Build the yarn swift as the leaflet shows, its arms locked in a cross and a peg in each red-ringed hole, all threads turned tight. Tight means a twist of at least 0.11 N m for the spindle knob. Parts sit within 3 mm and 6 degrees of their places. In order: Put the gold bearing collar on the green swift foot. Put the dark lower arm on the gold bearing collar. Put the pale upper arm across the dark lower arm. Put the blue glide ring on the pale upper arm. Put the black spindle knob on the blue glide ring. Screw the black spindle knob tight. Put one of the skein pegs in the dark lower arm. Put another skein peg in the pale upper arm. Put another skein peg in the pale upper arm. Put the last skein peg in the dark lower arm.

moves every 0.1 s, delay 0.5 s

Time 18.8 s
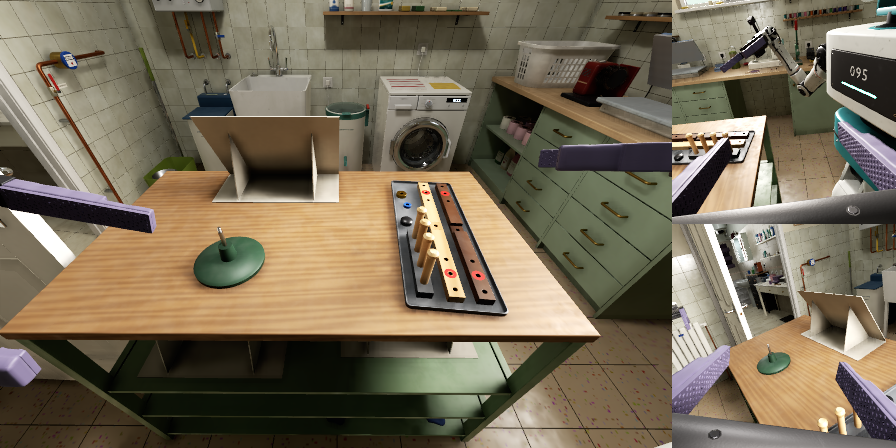C538 R561536324414522545551538578128e614585254 L450540281597526501502497400128e374575228

hold
B505500502
B517500506
B532500511
B545501515
B552501517
B553501518
B549501517
B540500514
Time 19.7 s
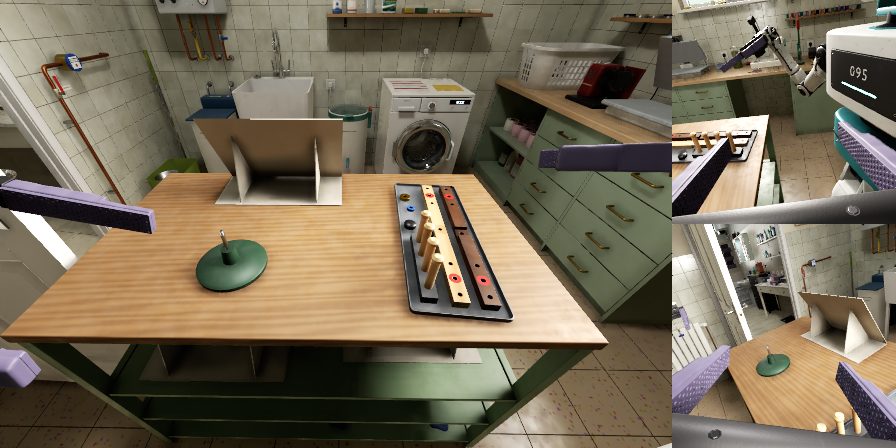C538 R561536324414522546551538578128e615585253 L450540281596526502502498400128e374575227

B526500509
B510500504
hold
hold
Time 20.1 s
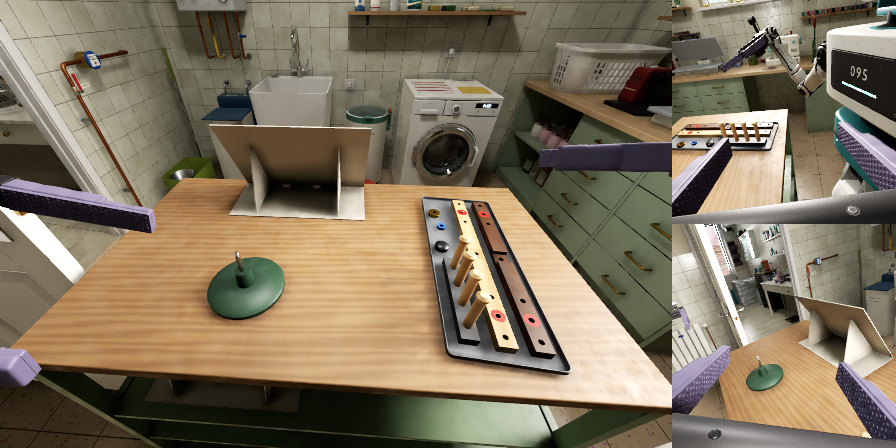C539 R561536324414522545551538577128e615585250 L450540281597526502502497400128e375575226

hold
hold
hold
hold
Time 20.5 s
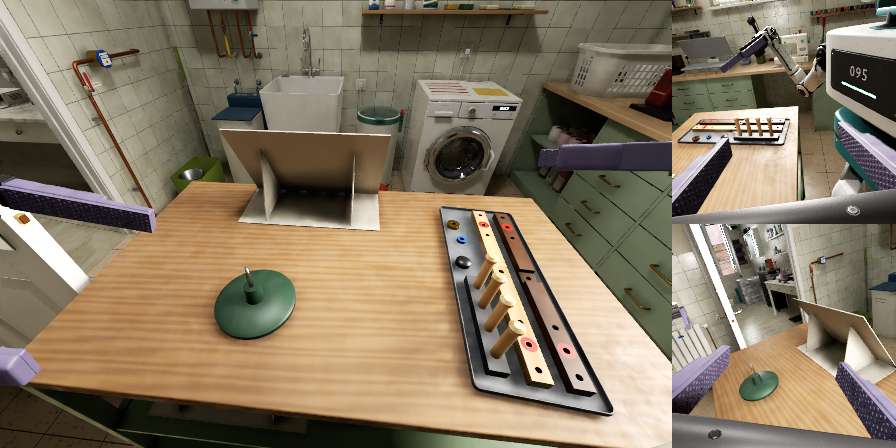C539 R561536324414522545550538578128e614585254 L450540281597526501502497400128e374575228

Re497502504
Re492506511
Re489508516
Re487508518
Re486507519
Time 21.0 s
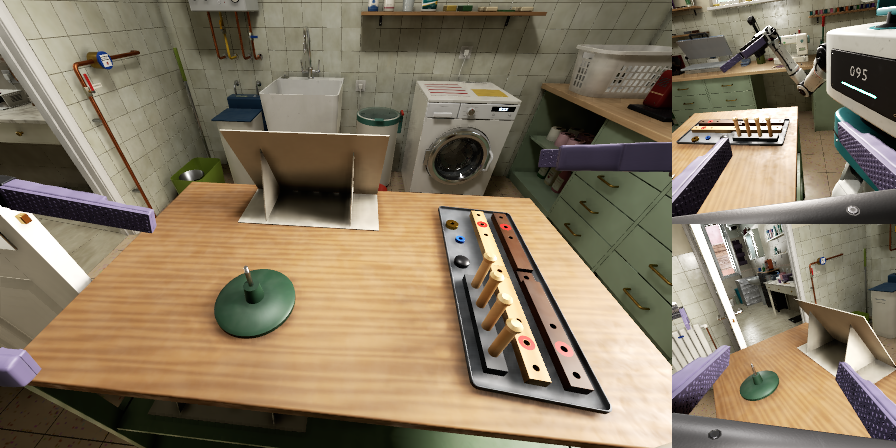C538 R561536324414522545551538578128e614585254 L450540281597526502502497400128e374575228

R498499503500500499500e489504519 L498500500500499500500
R492498516499502497500e499493516 L492500502500495501500
R486496530498504494500 L485500503500490501500
R481493540498505492500 L478501504500485501500
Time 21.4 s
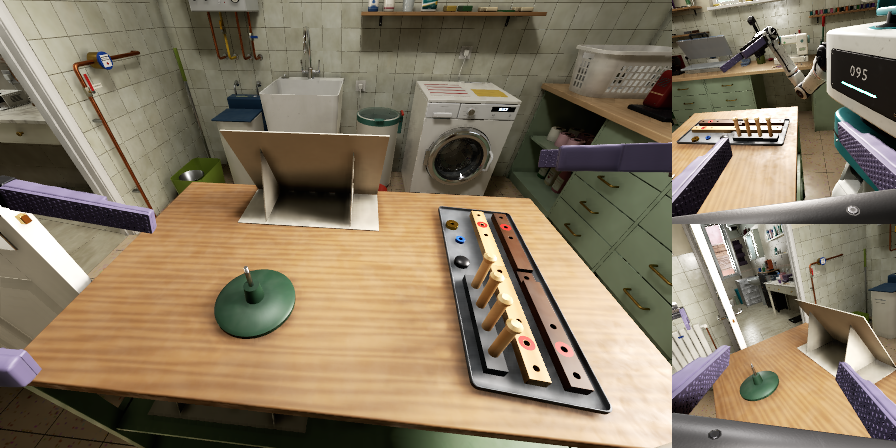C538 R561536324414522545551538578128e611587258 L450540281597526502502497400128e374575228

R477492546498506492500 L474501505500483501500
R476494549497507492500e517456517 L473500505500483502500
R478496548497507491500e514452518 L474500505499483502500
R481498543498506493500e507458518 L477501504499485502500
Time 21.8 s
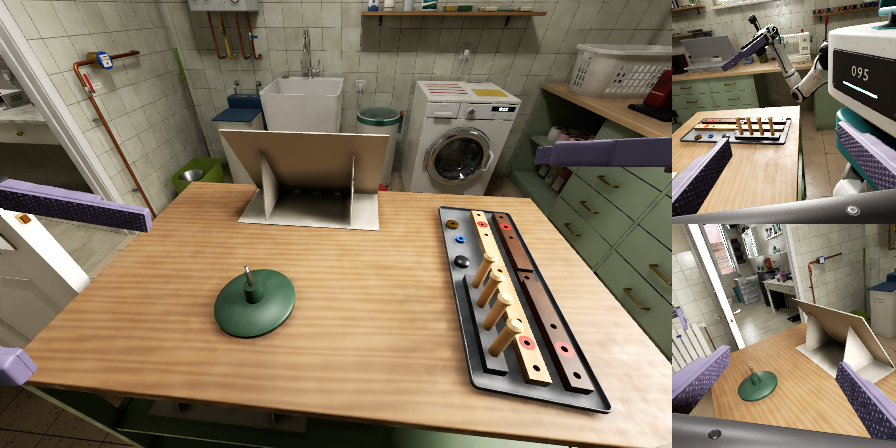C538 R559536327415524546552537577128e607588266 L449540282596527505506497400128e373575226

R484499538498506494500e495474523 L481501504500487502500
R484500538498506495500e482485533 L481500504500487501500
R481501542497505494500e471492540 L476500504499485501500
R478501545497505494500e464489543 L472501504499484502500
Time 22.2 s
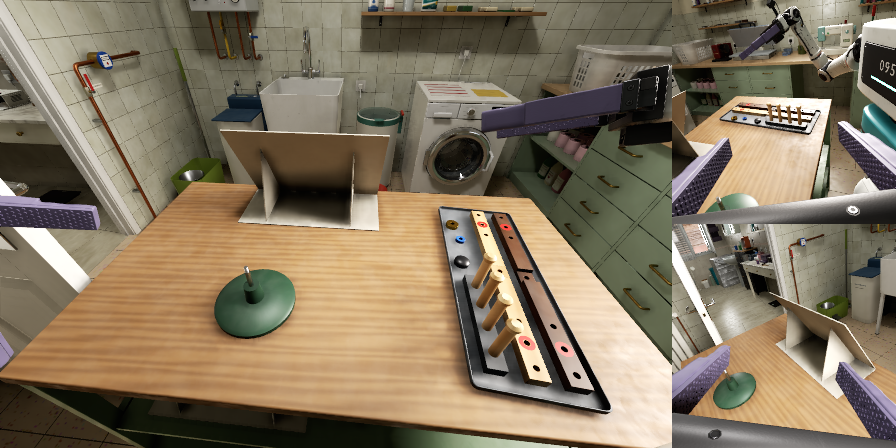C538 R550533347422537551562534571128e616571273 L438540284592529528530498405128e369573211

R477501547496506493500e459486541 L471501504499483502500
R477502548496506493500 L471501504499483501500
R476501549495506493500 L470501504499483501500
R476502548494506493500 L470501504499482502500
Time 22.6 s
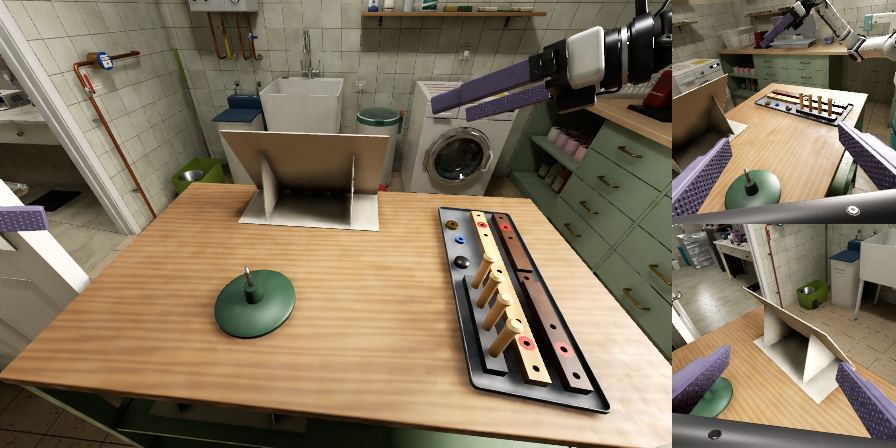C538 R542533364431547555571530564128e614557284 L429541286582531547550498414128e367571199

R476501546495506494500 L471501503499483502500
R478501544496505494500 L472500503498484501500
R482501538496505495500 L471501503498483501500
R485501530497504496500 L469502502498482501500
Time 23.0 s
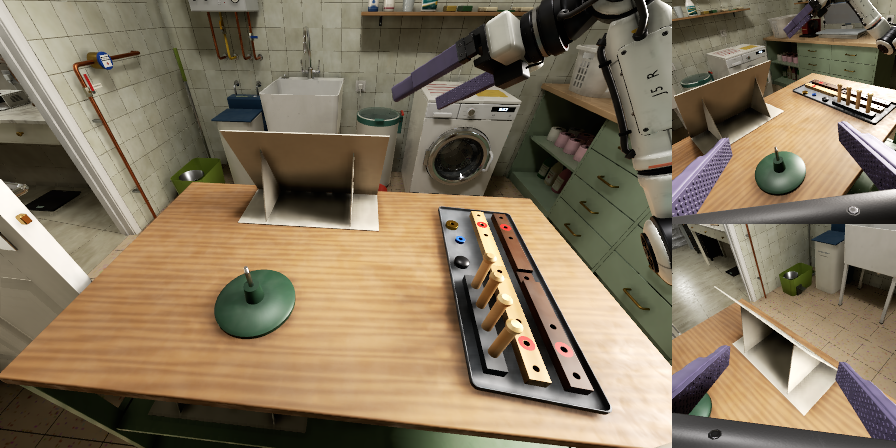C538 R532534385440558556578526557128e596551303 L416541288567533566571498429128e370573191

R492500517499503497500 L470502501498482501500
L471502502498483501500
L472502502498483501500
R500501501 L471503501498482501500
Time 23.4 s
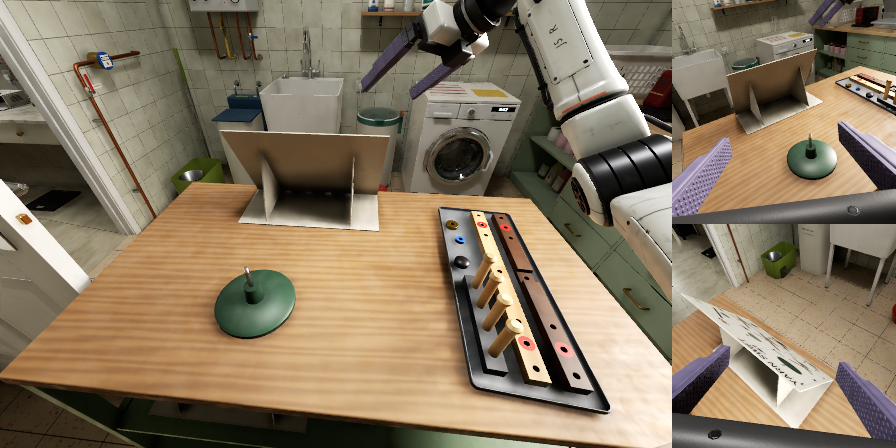C538 R522535405451568554584523548128e575536313 L403541289547536581587499450128e372575187

R499501501 L470504501499482501500
L470503500499483501500
L475502500499486500500
L483502500499489500500
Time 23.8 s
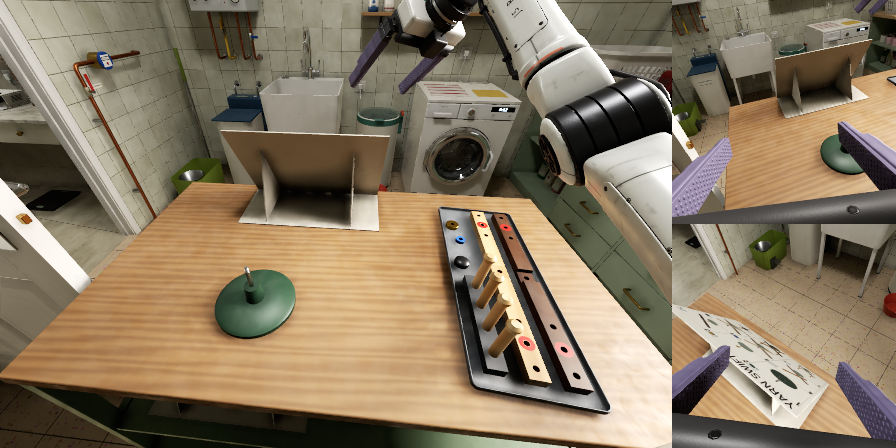C538 R519535413456572553587521544128e563526315 L389542290523539589597499475128e373576184

L491501500499494500500
hold
hold
hold
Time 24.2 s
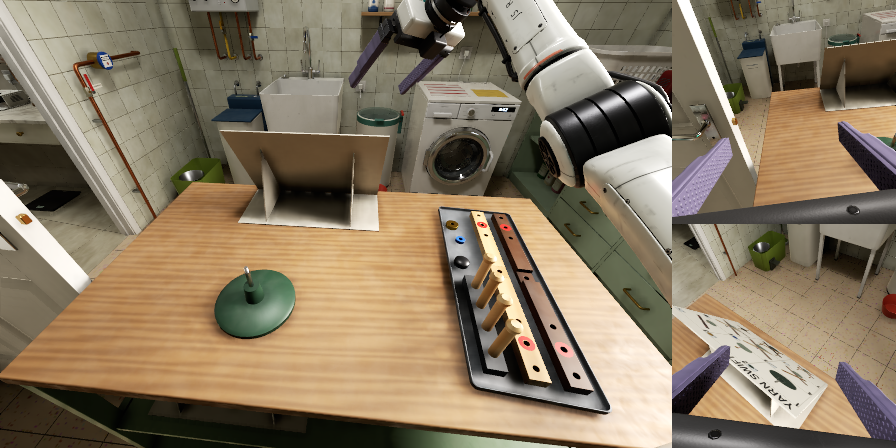C538 R519535413456572553587521544128e563526315 L376544290498541591600500502128e373575182

L500500500
R502500499500500500460
R513500496501499500460
R527500492501498499460
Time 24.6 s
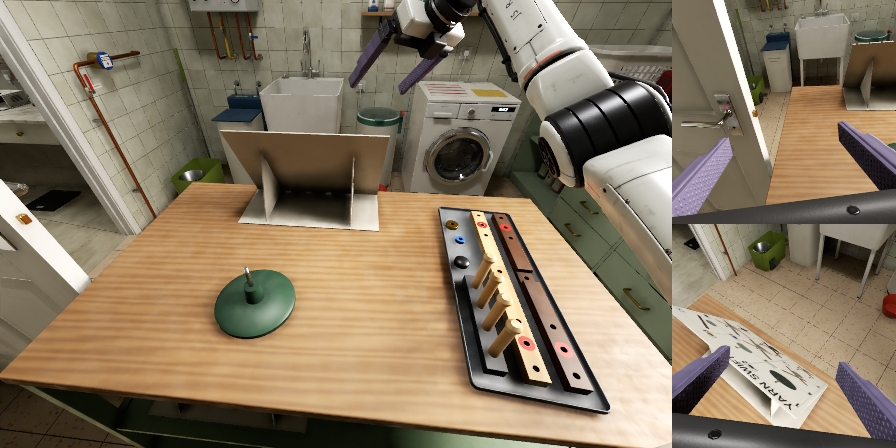C538 R518535413456572553587521544128e563526315 L372544290489542590599500512128e372573182

R539500488502497499500
R546500485502496499460
R549500485502496498460
R549500485502496499460
R548501485502496499500
R548501485502496499500e526507488
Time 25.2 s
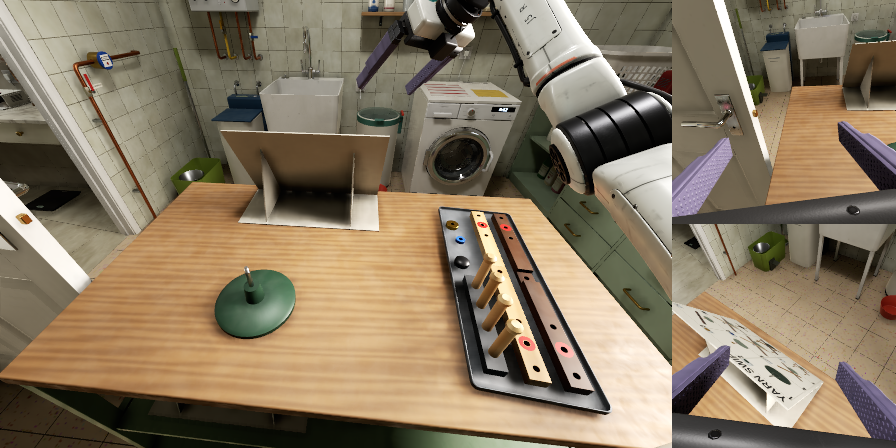C538 R524535411456572554587519545119e569529314 L371544290489542590599500512128e372573182

R544510486502496498500
R539522488503496498500
R529535492503496499500
R519545494502496499500
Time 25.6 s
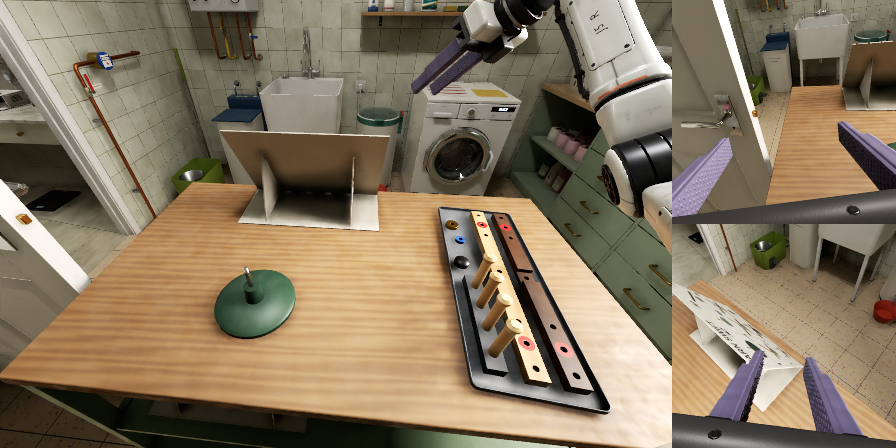C538 R545535405454570554585516551040e584534310 L371544290489542590599500512128e372573182

R514549496502497499500
R514549496503497499500
R514549495503496499500
R514549495503496499500
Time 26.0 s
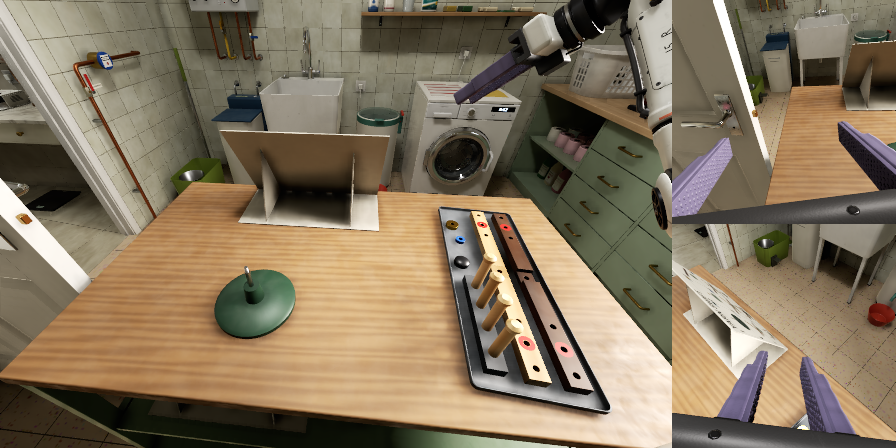C538 R563538399453569554582512556039e597540303 L371544290489542590599500512128e372573182

R514549496503497499500e511519482
R515549496502497499500
R514549496502496499500
R514548496503497499500
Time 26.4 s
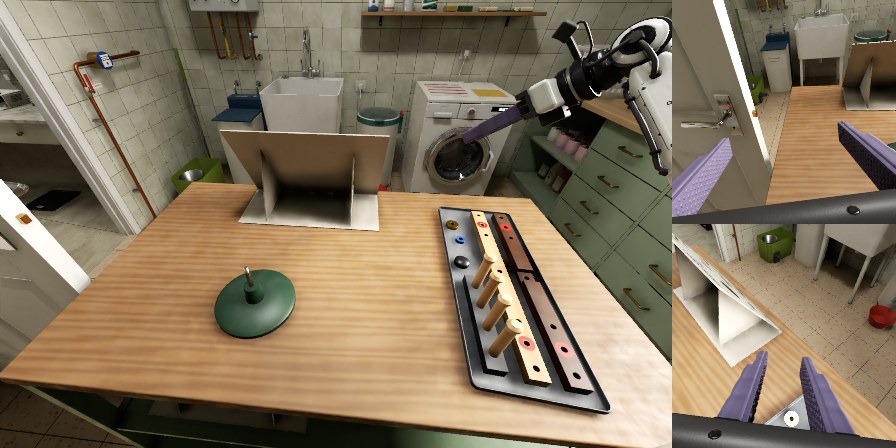C538 R573560396451567555579508561039e607552294 L371544290489542590599500512128e372573182

R511546497503497499500
R507542499
R500534503501499500500
R496526506
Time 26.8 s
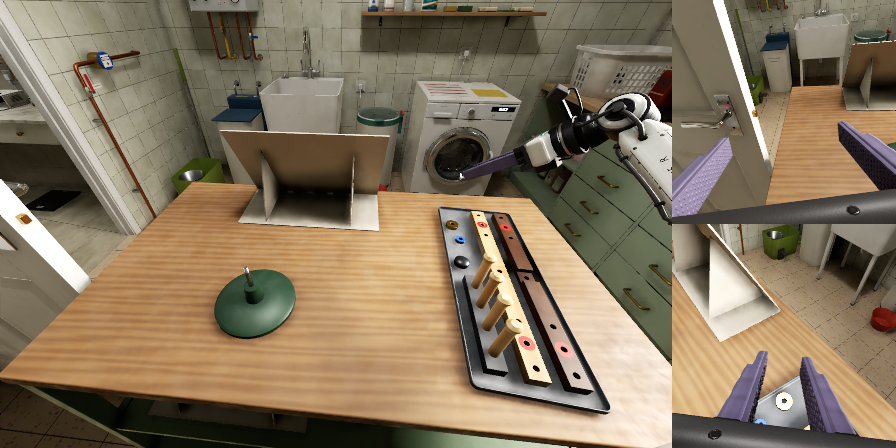C538 R579582394449566555576504565039e612560285 L371544290489542590599500512128e372573182

R496515505
R498505502
hold
hold
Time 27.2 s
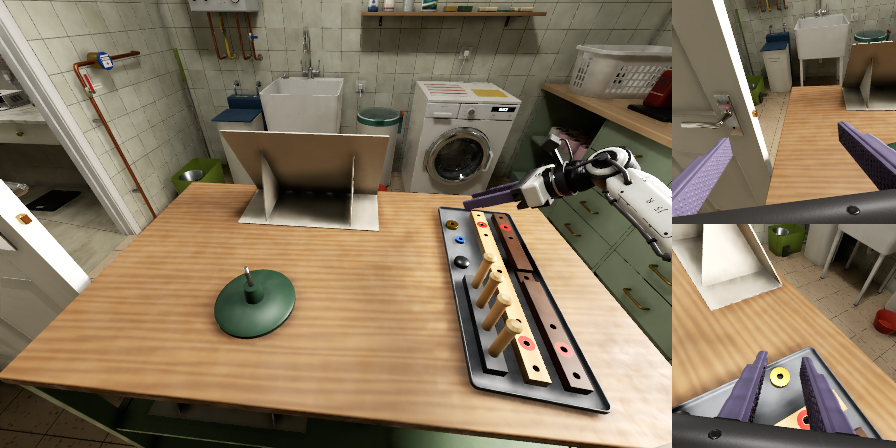C538 R584600393447564556573500568039e613566281 L371544290489542590599500512128e372573182

hold
hold
R499508503500495499500
R497516506499491499500
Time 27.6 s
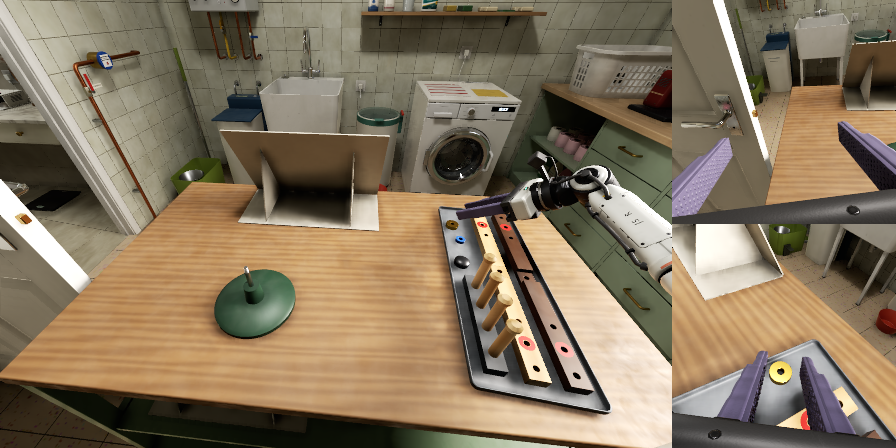C538 R582609395447564556572500569039e610570282 L371544290489542590599500512128e372573182

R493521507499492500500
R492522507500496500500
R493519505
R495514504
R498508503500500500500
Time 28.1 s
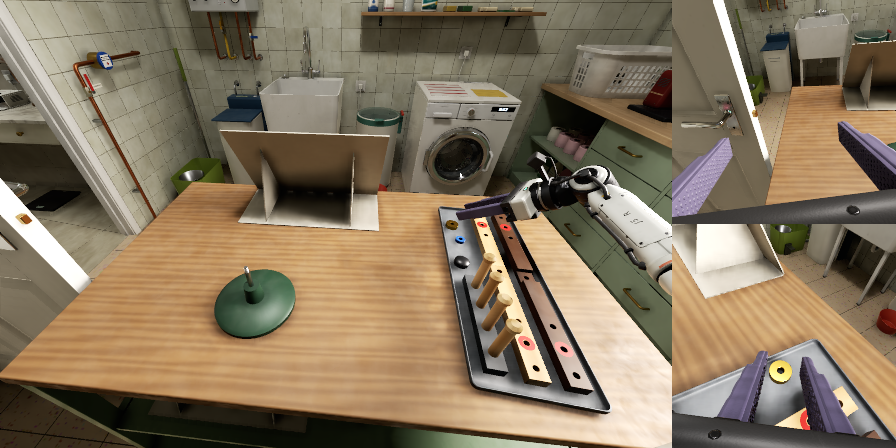C538 R583611395446564554571499571039e608570284 L371544290489542590599500512128e372573182

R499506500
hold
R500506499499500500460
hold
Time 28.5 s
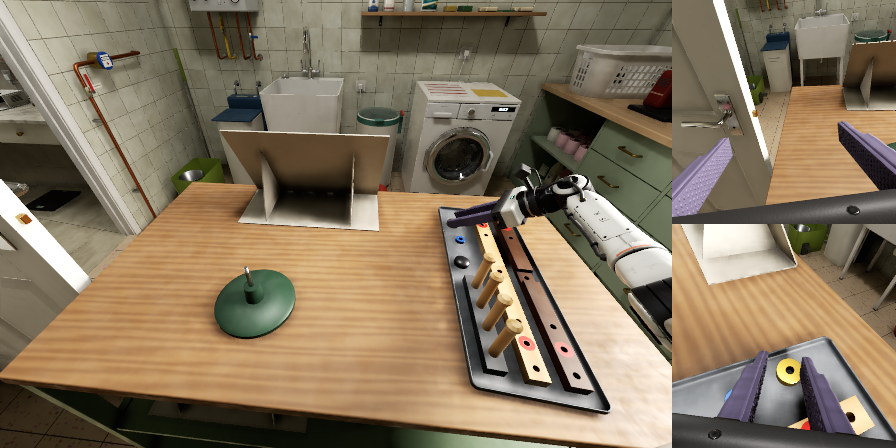C538 R579620398442564550565500576039e600571292 L371544290489542590599500512128e372573182

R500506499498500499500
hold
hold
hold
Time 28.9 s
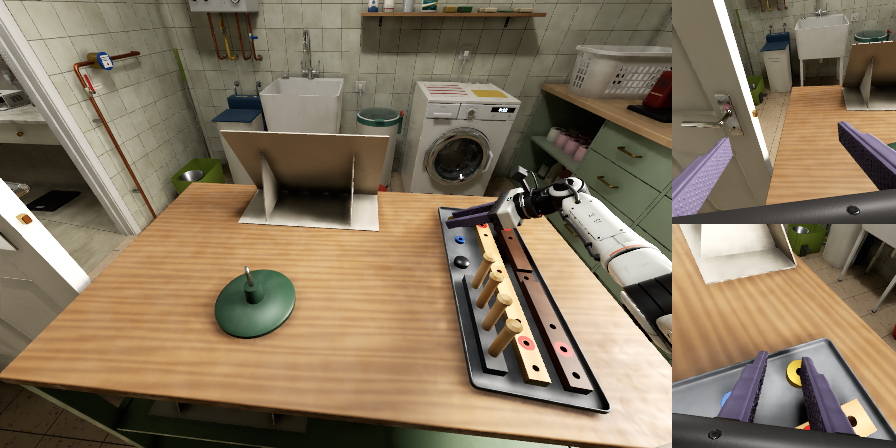C538 R579620399442564550565499576039e599571293 L371544290489542590599500512128e372573182

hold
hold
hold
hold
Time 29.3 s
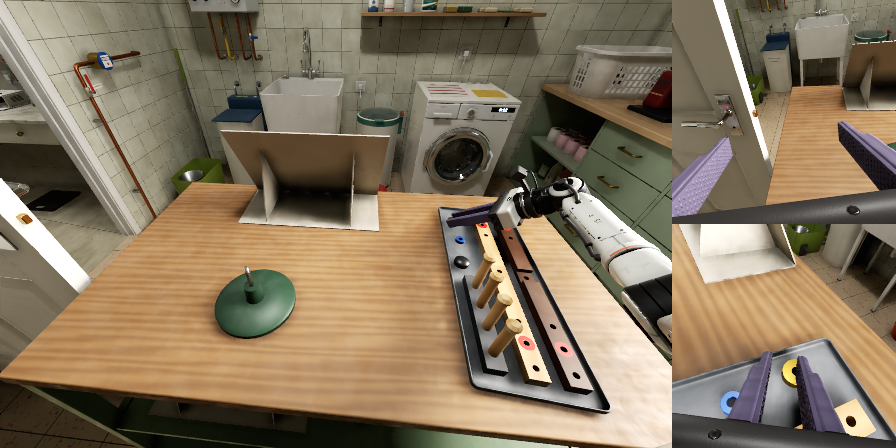C538 R579620399442564551565499576018e600571293 L371544290489542590599500512128e372573182

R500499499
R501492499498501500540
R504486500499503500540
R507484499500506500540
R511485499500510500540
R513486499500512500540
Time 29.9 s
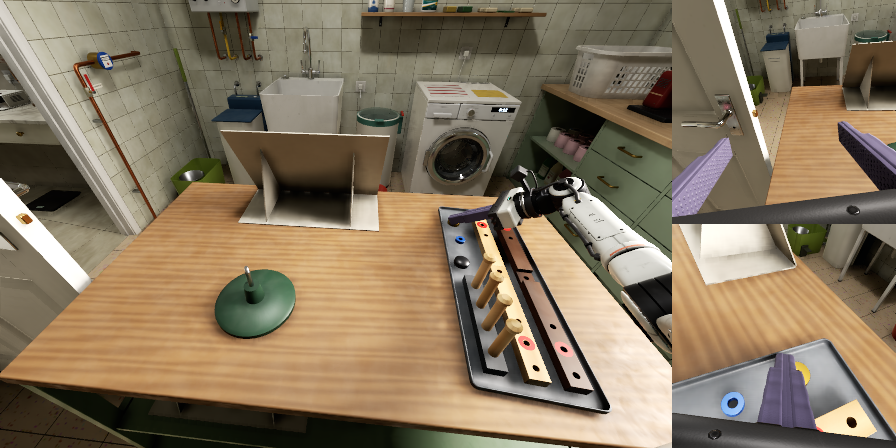C538 R579620399442564550565499576000e599571293 L372544290489542590599500512128e372573182

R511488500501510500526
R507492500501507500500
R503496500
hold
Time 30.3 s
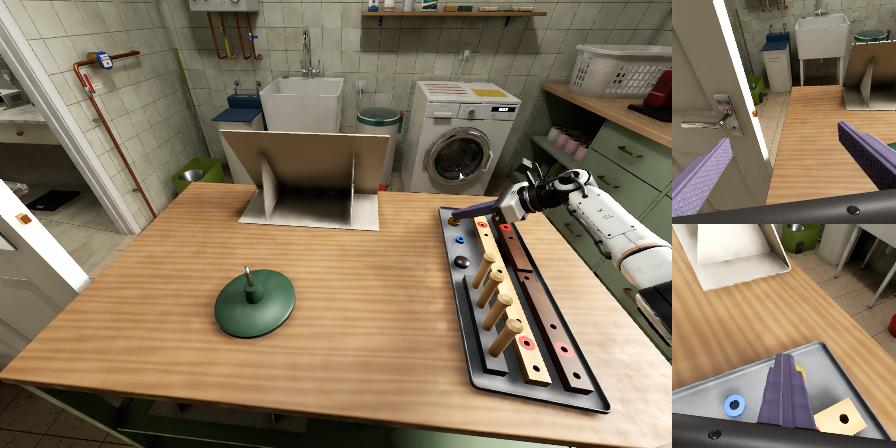C538 R580615399444565552568500573000e603570290 L371544290489542590599500512128e372573182

R500500500
hold
hold
hold
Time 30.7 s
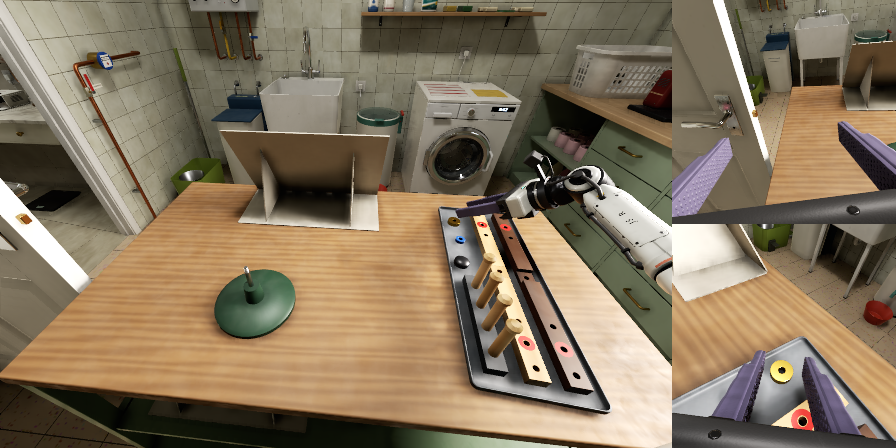C538 R585610398452564560578499563045e610569283 L371544290489542590599500512128e372573182

R497509503
R494519506
R493522508
R494520508
R495516506
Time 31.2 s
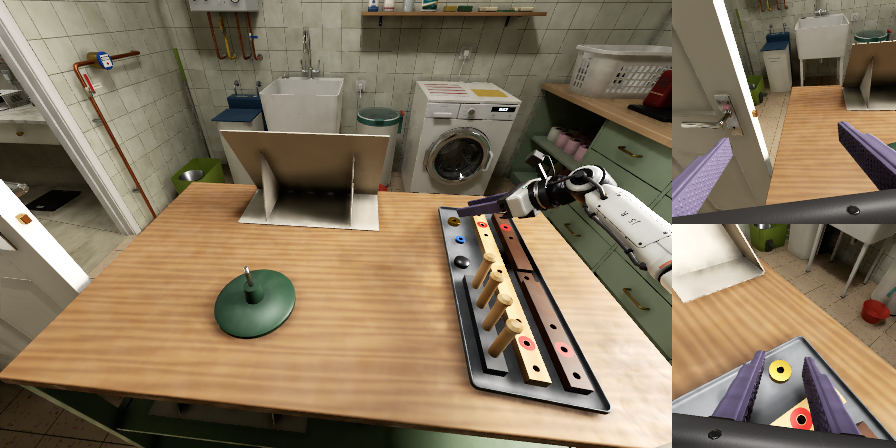C538 R585610398453564561579499562045e610569283 L371544290489542590599500512128e372573182

R496512504
R498507502
hold
hold
